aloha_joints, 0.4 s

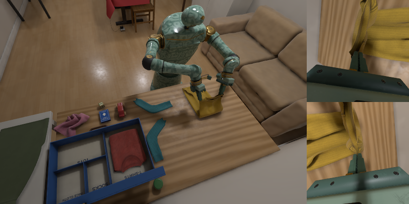R joints 121 31 -95 95 -124 77 -46, 674 -85 896, 50 22 -84, 86 -1 51, 2. L joints 91 23 -53 95 92 -113 0, 674 87 893, 49 -22 -84, -87 0 -50, 2. Torso joints 136. Base. Camera 1082 -586 1677, -51 20 -84, 31 95 4
[1.593, 0.404, -0.924, 1.653, 1.598, -1.976, -0.005, 0.02, 2.119, 0.537, -1.660, 1.657, -2.166, 1.348, -0.806, 0.02, 0.136, 0.000, 0.000, 0.000]

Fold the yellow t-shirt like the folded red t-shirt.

[1.592, 0.402, -0.924, 1.647, 1.595, -1.974, -0.009, 0.03, 2.117, 0.536, -1.661, 1.652, -2.165, 1.346, -0.809, 0.00, 0.136, -0.102, 0.000, 0.000]
